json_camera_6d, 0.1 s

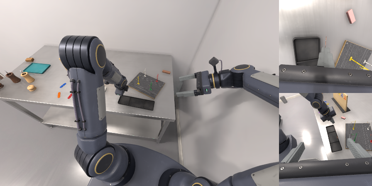R 200 -34 541, -82 13 55, 34 -67 66, 110. L -120 -14 824, -2 26 96, 27 -93 26, 0. Camera 716, 0 -61 -79
{"right": {"position": [0.200, -0.034, 0.541], "rotation": [-0.453, -0.731, -0.510, 0.338, -0.671, 0.660], "gripper": 0.110}, "left": {"position": [-0.120, -0.014, 0.824], "rotation": [-0.964, -0.262, 0.053, 0.267, -0.929, 0.258], "gripper": 0.000}}

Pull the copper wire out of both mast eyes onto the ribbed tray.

{"right": {"position": [0.200, -0.034, 0.541], "rotation": [-0.453, -0.730, -0.511, 0.339, -0.671, 0.659], "gripper": 0.110}, "left": {"position": [-0.102, 0.018, 0.813], "rotation": [-0.974, -0.226, 0.029, 0.225, -0.933, 0.282], "gripper": 0.000}}
